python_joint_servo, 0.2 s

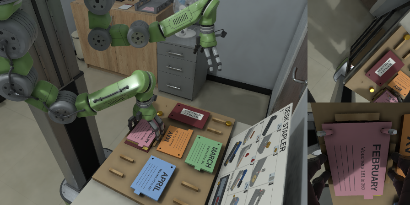R joints -36 -16 45 83 121 146 156, 375 18 903, 0 0 -100, 100 2 0, 114, tips 18 -65 146, 18 65 146, -18 64 147, -18 -65 146. L joints 26 -9 91 37 122 150 -135, 497 382 1074, 11 -1 -99, 65 -75 8, 126, tips 18 102 127, 18 -102 128, -18 -102 128, -18 102 128. Torso joints 778. Base. Camera 744 -540 1619, -39 66 -64, 87 49 -3
right.servo_j([-0.631, -0.280, 0.788, 1.449, 2.114, 2.555, 2.725])
right.gripper.move(0.114)
right.move_thumb(0.018, -0.065, 0.146)
right.move_index(0.018, 0.065, 0.146)
right.move_middle(-0.018, 0.064, 0.147)
right.move_ring(-0.018, -0.065, 0.146)
left.servo_j([0.446, -0.158, 1.580, 0.654, 2.125, 2.612, -2.349])
left.gripper.move(0.126)
left.move_thumb(0.018, 0.102, 0.127)
left.move_index(0.018, -0.102, 0.128)
left.move_middle(-0.018, -0.102, 0.128)
left.move_ring(-0.018, 0.102, 0.128)
torso.move(0.778)
base.move(0.000, 0.000, 0.000)

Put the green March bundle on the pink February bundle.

right.servo_j([-0.631, -0.287, 0.815, 1.439, 2.095, 2.579, 2.697])
right.move_index(0.018, 0.066, 0.146)
left.servo_j([0.435, -0.160, 1.574, 0.659, 2.128, 2.608, -2.343])
left.move_thumb(0.018, 0.096, 0.132)
left.move_index(0.018, -0.095, 0.132)
left.move_middle(-0.018, -0.095, 0.132)
left.move_ring(-0.018, 0.095, 0.132)
